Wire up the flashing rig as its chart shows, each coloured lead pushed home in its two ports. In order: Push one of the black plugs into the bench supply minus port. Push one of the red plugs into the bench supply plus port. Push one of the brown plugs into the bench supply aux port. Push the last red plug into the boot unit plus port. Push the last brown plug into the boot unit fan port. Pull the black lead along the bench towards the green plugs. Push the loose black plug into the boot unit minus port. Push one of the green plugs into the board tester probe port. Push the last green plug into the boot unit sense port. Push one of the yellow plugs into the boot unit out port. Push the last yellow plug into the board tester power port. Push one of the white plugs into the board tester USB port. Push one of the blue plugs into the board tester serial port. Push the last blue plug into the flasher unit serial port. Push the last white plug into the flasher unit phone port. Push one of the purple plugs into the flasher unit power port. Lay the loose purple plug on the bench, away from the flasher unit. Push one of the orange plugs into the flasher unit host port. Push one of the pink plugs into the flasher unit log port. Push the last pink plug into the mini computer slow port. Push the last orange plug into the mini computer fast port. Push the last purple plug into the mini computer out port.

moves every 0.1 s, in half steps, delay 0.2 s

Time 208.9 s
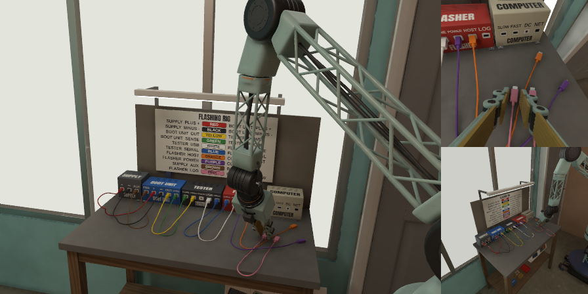C516 R550661533530582548585500447026e535475478

hold
hold
R500496500
R500470500
R499442504
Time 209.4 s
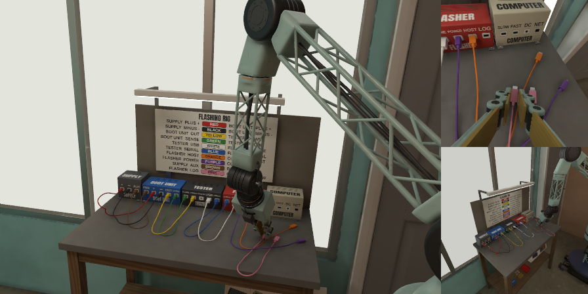C516 R550660533531582549585500447016e535475477

R500428515500494500500
R498432535500488500500
R494460563500480500500
R490490585500474500500
R491506597502468501500
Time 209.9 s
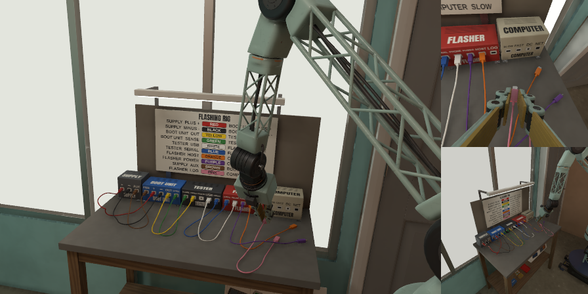C516 R549645540526582551589500455016e545462472

R491504595501466502500
R494508586503472503500
R496514574503478503500
R499520554503486503500
R501520534
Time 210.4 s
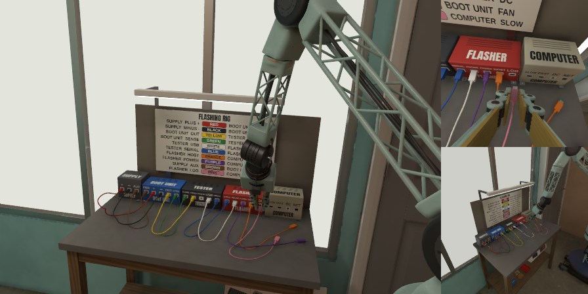C516 R548648564513583555598499479016e556467483

R499512516
R501504504502498501500
R501502498
hold
hold
